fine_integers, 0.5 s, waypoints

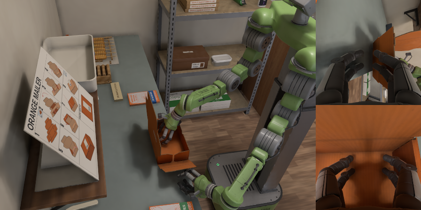R 631 18 808, 53 0 -85, 2 -100 1, 69, tips 19 -43 147, 18 42 147, -18 43 146, -18 -43 147. L 579 309 821, 53 -74 -40, 2 -47 88, 22, tips 19 19 147, 18 -19 147, -18 -19 146, -18 19 147. Base. Camera 857 988 1889, -16 -74 -66, -98 19 3
63104,1821,80799,30158,373,8586,6918,1854,-4272,14670,1842,4246,14672,-1842,4291,14643,-1842,-4313,14654,57917,30862,82149,19991,3680,5652,2238,1860,1947,14655,1842,-1891,14656,-1842,-1891,14627,-1842,1913,14672,0,0,0

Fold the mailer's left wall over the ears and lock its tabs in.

62930,1679,79769,29874,420,8555,6969,1854,-4291,14669,1842,4282,14673,-1842,4281,14651,-1842,-5457,14761,59847,30613,82799,20024,3747,5717,2594,1860,2154,14655,1842,-2091,14656,-1842,-2091,14627,-1842,2113,14672,-11,-8,-6
